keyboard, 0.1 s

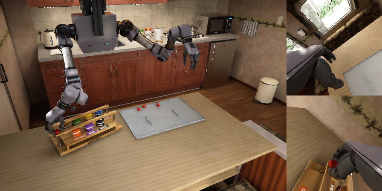R -464 708 895, 0 100 1, -86 0 -50, 23, tips 15 28 124, 22 67 126, 5 65 125, -12 41 57, -27 39 52. L 293 459 1253, 0 100 0, -43 0 90, 66, tips 15 -6 125, 24 -88 125, 5 -87 126, -11 -40 66, -27 -38 59. Base. Camera 1673, 0 48 88, 100 -1 0

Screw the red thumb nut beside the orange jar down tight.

R> q11 z9 index 0 2 -1 middle 0 1 0 ring 0 -1 3 little 0 0 3
